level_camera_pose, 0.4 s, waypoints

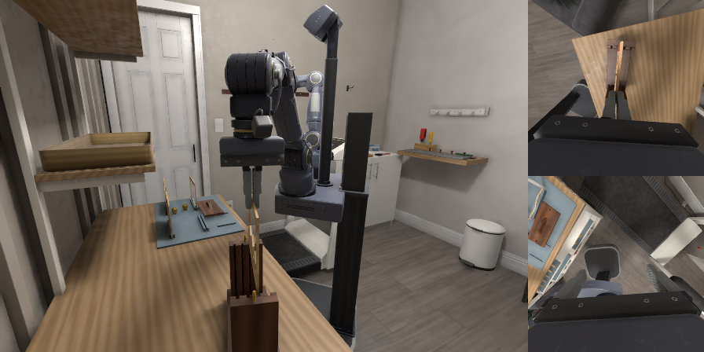R -33 76 1436, 0 100 0, 37 0 93, 110. L -22 163 433, 0 100 0, -99 0 -14, 3. Base. Camera 471, 0 25 97, 100 0 0
R492519609500600500537500593110 L494541358500600500401500486003 B500500500

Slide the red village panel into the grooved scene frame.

L494561358500600500401500485000
